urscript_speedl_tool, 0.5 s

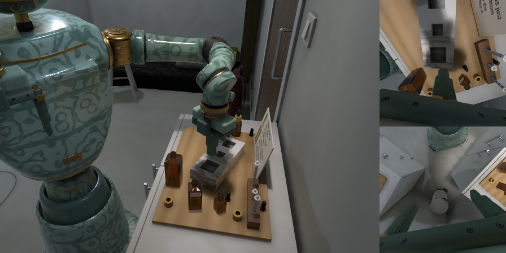R -314 286 377, 0 100 0, 76 0 66, 110. L 60 467 570, 0 100 0, 68 0 -73, 0. Base. Camera 600, 0 56 83, 100 0 0

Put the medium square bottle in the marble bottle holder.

speedl(in_tool([0.000, 0.000, 0.000, 0.00, 0.00, 0.00]), a=5) # right
rq_move(0) # right
speedl(in_tool([-0.054, 0.018, -0.047, 0.00, 0.00, -0.53]), a=5) # left
rq_move(162) # left
set_base([0.000, 0.000, 0.000])
